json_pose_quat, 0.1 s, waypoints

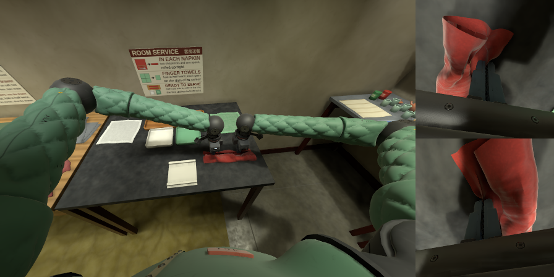R 613 -246 820, 2 0 -100, -100 1 -2, 2. L 617 -101 820, 3 0 -100, 100 -1 3, 2. Base. Head -7 46. Camera 144 -14 1439, 68 -8 -72, -12 -99 0
{"right": {"position": [0.613, -0.246, 0.820], "rotation": [0.007, -0.704, 0.710, -0.009], "gripper": 0.002}, "left": {"position": [0.617, -0.101, 0.820], "rotation": [0.012, 0.710, 0.704, 0.010], "gripper": 0.002}, "base": [0.000, 0.000, 0.000], "head": [-0.122, 0.800]}

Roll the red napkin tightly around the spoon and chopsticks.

{"right": {"position": [0.611, -0.246, 0.825], "rotation": [0.005, -0.704, 0.710, -0.008], "gripper": 0.000}, "left": {"position": [0.616, -0.101, 0.826], "rotation": [0.006, 0.710, 0.704, 0.002], "gripper": 0.000}, "base": [0.000, -0.001, 0.000], "head": [-0.123, 0.800]}
